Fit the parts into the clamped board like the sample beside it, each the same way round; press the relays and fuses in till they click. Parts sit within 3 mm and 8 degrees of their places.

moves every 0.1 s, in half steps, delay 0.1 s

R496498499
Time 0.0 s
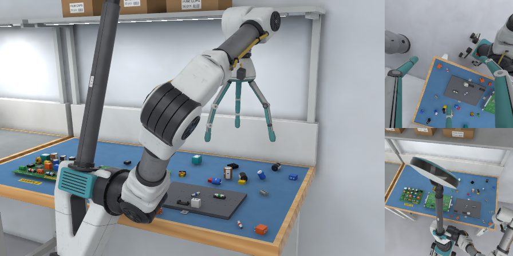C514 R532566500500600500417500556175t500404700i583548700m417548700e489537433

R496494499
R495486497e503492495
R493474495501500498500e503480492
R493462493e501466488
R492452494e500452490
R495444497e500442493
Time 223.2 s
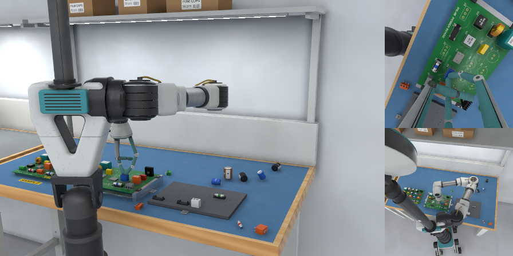C514 R432630598501600500544500590031t500553654i505502698m493502698e520557599

R584464512497546483500
R599492515496556481500
R576502514497542483500
R540502506
hold
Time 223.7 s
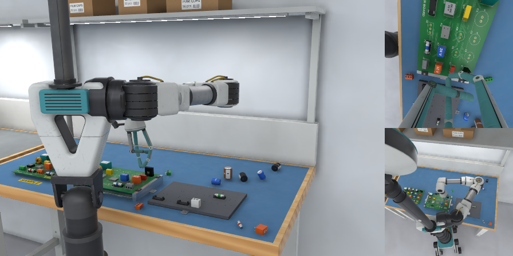C514 R449625601510599496569496573031t500553654i505502699m493502698e529552592

hold
R497498498
R513500502501508496500
R562510512502536487500
R607518521504560476500
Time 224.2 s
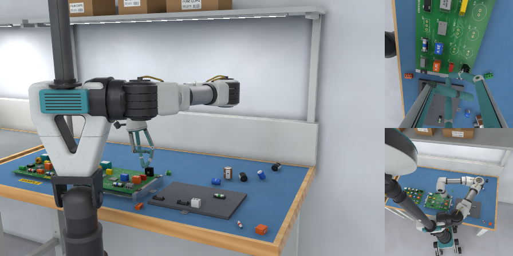C514 R451625601512599495571494570031t500553654i505502699m493502698e529552591

R628522523507570473500
R626520522508568471500
R617518520508562471500
R614516521509560472500
R613516520512558472500
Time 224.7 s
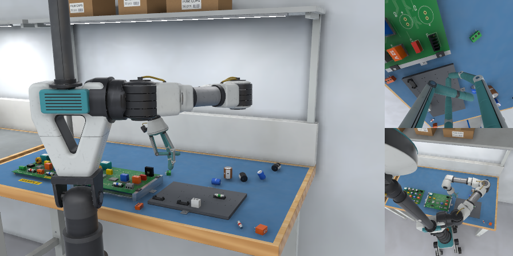C514 R478629606527596490593476529031t500553654i505502699m493502698e539552580

R613516520513556470500e531494456
R613516520515556471500e522494462
R607514521515552471500
R595512517515546474500
R577514512513536477500
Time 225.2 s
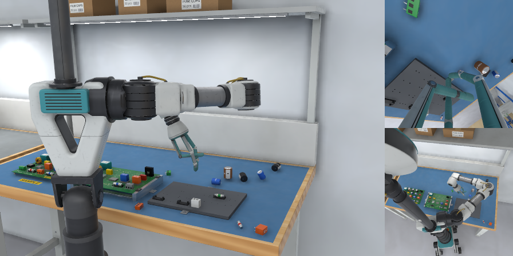C514 R503632610541590485590457488031t500553654i505502699m493502698e544551572

R558518508511528484500
R540522506508518488500
R520516502505510493500
hold
hold
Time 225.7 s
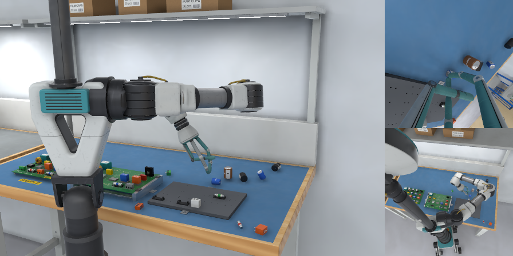C514 R514636612547587483582450470031t500553654i505502699m493502698e546552569

hold
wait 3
Ri506504500m493505501
hold
Ri507504500m493505501
Ri508505500m492505500
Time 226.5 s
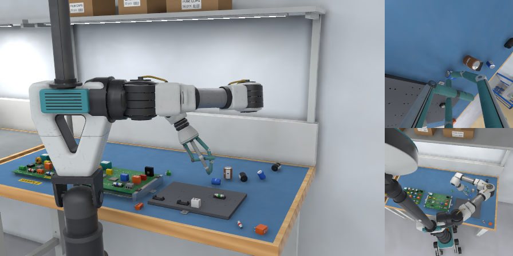C514 R514636612547587483581450470040t500553654i510506699m487507699e546553569

Ri508505500m492505500
Ri509505501m492505500
Ri507504501
hold
hold
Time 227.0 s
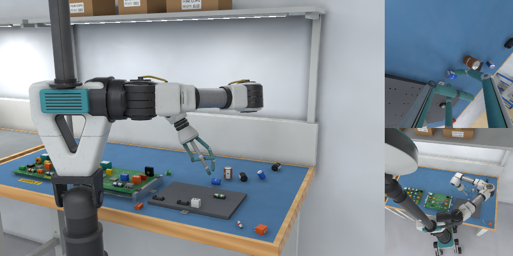C514 R514636612547587483581450470057t500553654i522513699m477513699e546553569

hold
R502510494
R507520490500502500500
R513528485
R514528483
R511526484500502500500
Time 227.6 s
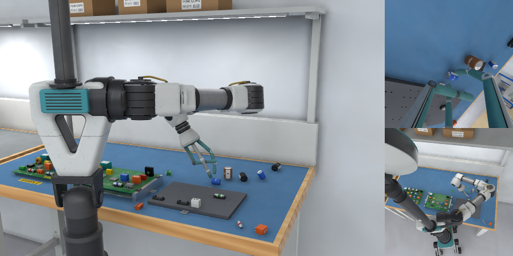C514 R516640610547587482581450470058t500553654i523513700m477513699e546553568

R506524487
R503520492
R499516497
R499510497
hold
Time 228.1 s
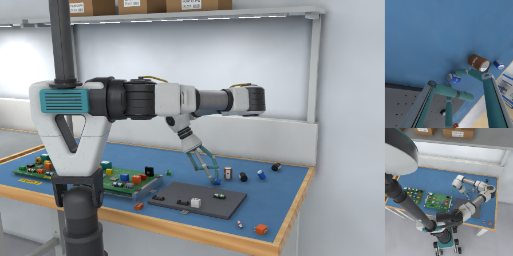C514 R517645609546587482581450469058t500553654i523513700m477513699e547555566

hold
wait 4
Ri494497501m505497502
hold
Ri494496501m506496501
Ri492495500m509495499
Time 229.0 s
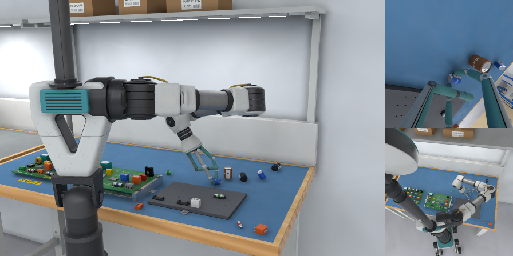C514 R517645609546587482581450469053t500553654i519511700m480511701e547555566

Ri492495499m509495499
Ri490495498m510495498
Ri490496498m509497498
Ri490497498
hold
hold
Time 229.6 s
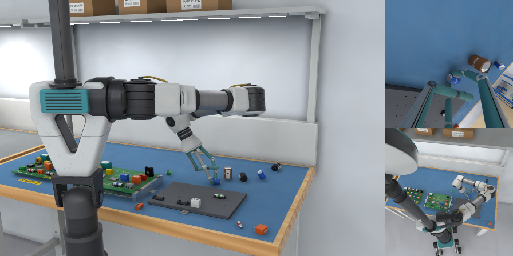C514 R517645609547587482581450469047t500553654i516508702m483508701e547555566

R497492498
R496482499
R482468505496496509500
R466458513490490522500
R444460522482484536500
R428468530477478550500
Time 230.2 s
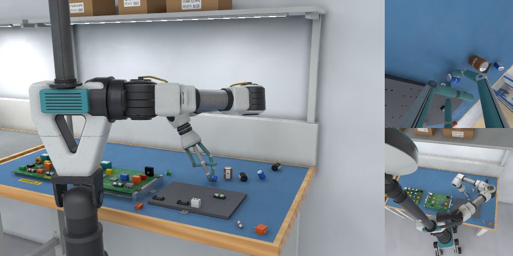C514 R514641610541589480585455473047t500553654i516506702m483507701e547554566

R417476535477476557500
R414480536478474563500
R414482536482472565500
R414482536484472565500e489512519
R413484537486472566500
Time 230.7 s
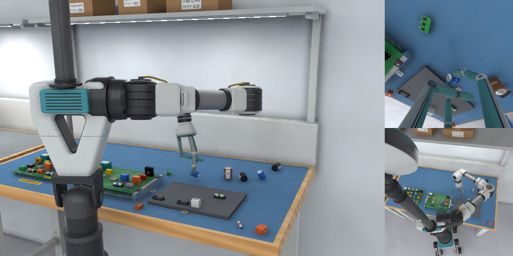C514 R494637616506595469600493496047t500553654i516506702m483507701e545555569

R413486537490474566500
R414488536492474568500
R414488536497474568500
R414490536498476569500
R414492536500478570500
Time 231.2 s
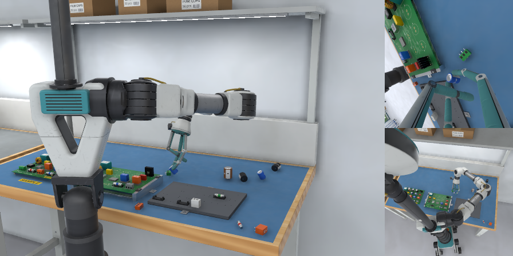C514 R474634624468586460590540514047t500553654i516506702m483507701e541561575

R416494534501480569500
R418496533504480568500
R426500529507484561500
R437506524506488551500
R451516517505492538500
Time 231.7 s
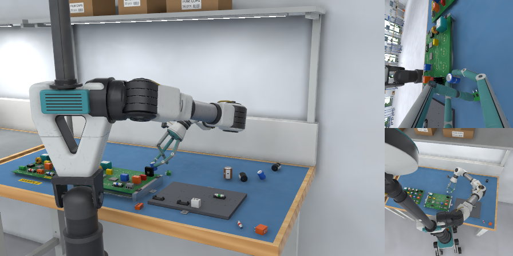C514 R455632631438563454559577526047t500553654i516506702m483507701e534573581

R465522512504496529500
R479518505
R490510500502500508500
hold
hold
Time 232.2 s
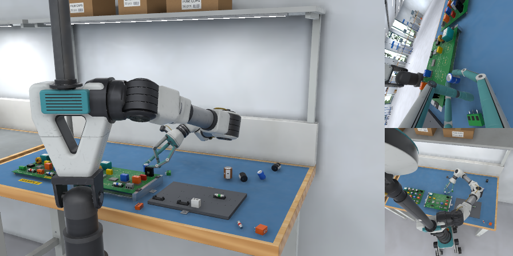C514 R449635633429553453544585529047t500553654i516506702m483507701e529580583

hold
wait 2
R498508499
R499518497
R499520497
R499516497
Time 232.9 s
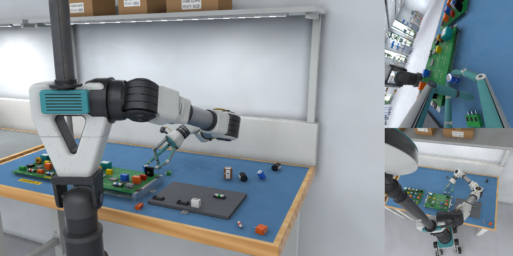C514 R449637633429553453544585529047t500553654i516506702m483507701e528581583

hold
hold
hold
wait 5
R498500499
R500500500
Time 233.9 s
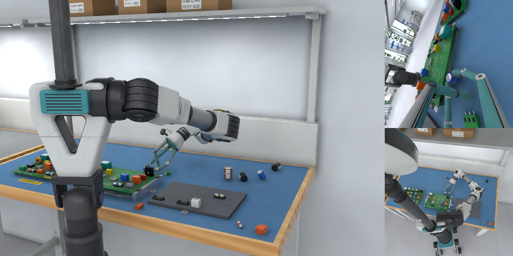C514 R449638633429553453544585529046t500553654i516506702m483507701e528582583

R504500501
R506498502
R508498503
R507498505
R507498505502500497500
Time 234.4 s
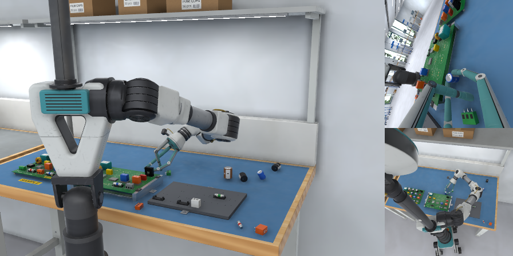C514 R451639634429553453544585529046t500553654i516505702m483506701e528582583

R502494501509500487500
R495492497518500474500e522460496
R490488493525500464500
R488488492526500459500
R488490492527500458500
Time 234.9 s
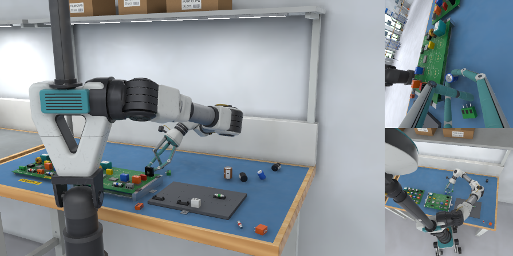C514 R451639634438567459556574537046t500553654i516505702m483506701e530577582

R487492491527500458500
R487492491528500459500
R485492490527500461500
R487494491526500459500
R487494491526500459500
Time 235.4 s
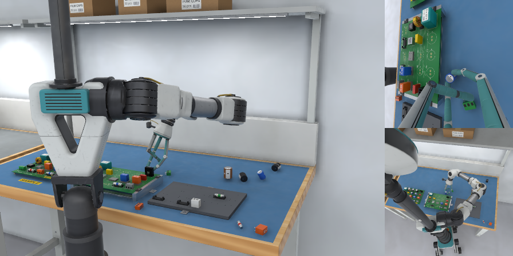C514 R451639634462589475574546549046t500553654i516505701m483506701e534567583

R487494491527500458500
R485496490527498458500
R484498491527498458500
R486498493526500462500
R490498493519500472500
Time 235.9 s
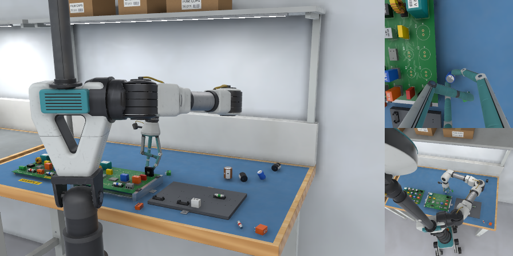C514 R450639633491599493583511555046t500553654i516505701m483506701e531560588

R495496497
R498490496
R498480499
R497464498
R497454498
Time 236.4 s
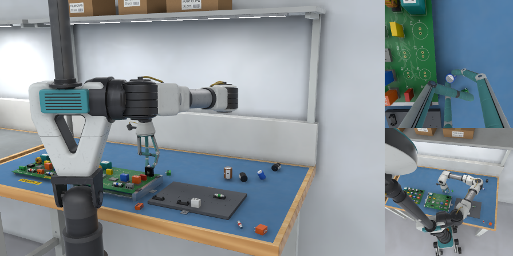C514 R450638633500600500583500555046t500553654i516505702m483507701e528557592

R498462496
hold
R498492499
hold
hold
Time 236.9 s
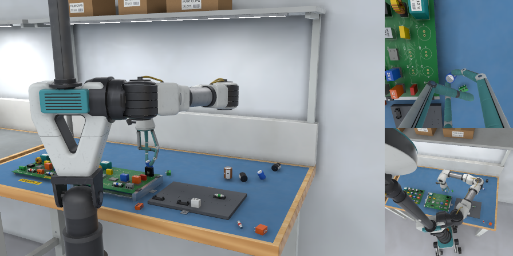C514 R450632633500600500583500555046t500553654i516505702m483507701e528555592

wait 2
R479486485493486503500
R457474470487470505500
R434462454479452510500
R420460447475442512500e461496536
R415466441474436516500
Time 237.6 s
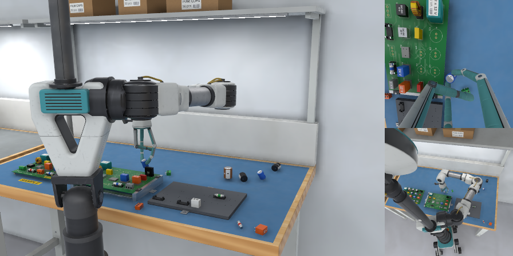C514 R445629629498600493575506566046t500553654i516505702m483507701e525554594

R412474441475436519500
R419488444476442520500
R431500452479450520500
R451518466485466514500
R470532479492480509500
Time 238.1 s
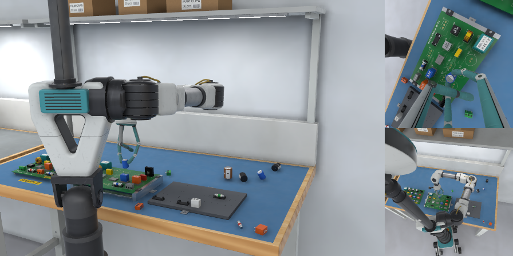C514 R427625616492596474538527588046t500553654i516505702m483507701e515557602

R485530490
R493516495499496502500
hold
hold
hold
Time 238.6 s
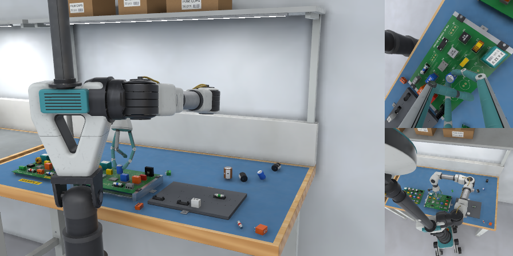C514 R424629614491595469528532590046t500553654i516505702m483507701e512561603

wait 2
R499500497
R498502499500502500500
R498506499
R498506499
hold
R499504497
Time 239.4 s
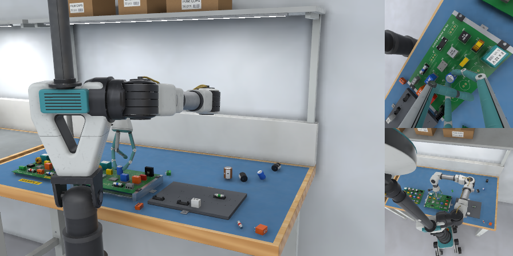C514 R424630614491595469529532590046t500553654i516505702m483507701e512562603

R499504497
R498504499
R497502498
R497502498
hold
